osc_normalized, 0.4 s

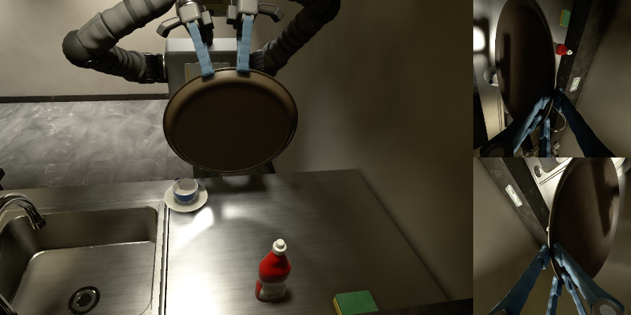R 518 -39 475, 71 17 -69, -70 30 -65, 3. L 527 46 487, 60 -12 -79, 79 0 61, 4. Camera 1244 -113 772, -77 17 -61, 18 98 5

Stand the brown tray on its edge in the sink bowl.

[0.006, 0.005, 0.051, -0.358, 0.030, 0.040, 1.00, -0.009, 0.005, -0.069, -0.364, 0.028, 0.030, 1.00]
